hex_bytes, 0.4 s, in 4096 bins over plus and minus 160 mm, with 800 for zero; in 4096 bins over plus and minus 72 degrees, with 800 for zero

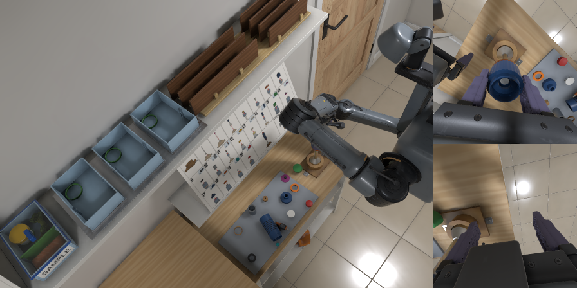R 277 1571 986, 0 100 0, 68 0 73, 94. L 225 1469 855, 0 100 0, -26 0 -96, 54. Base. Camera 1694, -14 85 51, 99 16 0

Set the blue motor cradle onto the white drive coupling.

8008008008008008000007FD7F680080380480C4CC800800800
